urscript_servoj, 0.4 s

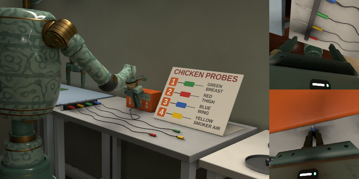R joints 45 14 -31 68 50 -97 59, 608 -212 38, 33 -3 -94, -12 -99 0, 12. L joints 90 27 -98 109 112 -98 113, 404 79 152, 0 1 -100, 0 -100 -1, 110. Torso joints 379. Base. Camera -872 -1364 461, 77 61 -17, 62 -78 1
servoj([0.7776, 0.2381, -0.5365, 1.1931, 0.8651, -1.6994, 1.0268]) # right
rq_move(228) # right
servoj([1.5645, 0.4664, -1.7149, 1.9006, 1.9555, -1.7168, 1.9760]) # left
rq_move(0) # left
set_torso([0.379])
set_base([0.000, 0.000, 0.0000])

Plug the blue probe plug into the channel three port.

servoj([0.7916, 0.2342, -0.5393, 1.1674, 0.8564, -1.6794, 1.0153]) # right
rq_move(255) # right
servoj([1.5639, 0.4658, -1.7146, 1.8979, 1.9559, -1.7169, 1.9740]) # left
set_base([0.000, 0.000, 0.0001])
